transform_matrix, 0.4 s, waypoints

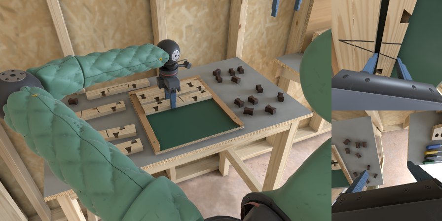R 744 -543 278, 0 0 -100, 0 -100 0, 110. L 736 0 33, 0 0 -100, -99 12 0, 49. Camera -42 360 641, 73 -32 -61, -44 -90 -6
right matrix: 1.000 0.000 -0.002 0.744 0.000 -1.000 0.001 -0.543 -0.002 -0.001 -1.000 0.278; gripper: 0.110
left matrix: -0.121 -0.993 0.000 0.736 -0.993 0.121 0.004 0.000 -0.004 0.001 -1.000 0.033; gripper: 0.049

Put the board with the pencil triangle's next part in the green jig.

right matrix: 1.000 0.001 -0.002 0.744 0.001 -1.000 0.001 -0.542 -0.002 -0.001 -1.000 0.279
left matrix: -0.119 -0.993 0.002 0.717 -0.993 0.119 0.003 0.048 -0.003 -0.001 -1.000 0.060; gripper: 0.055
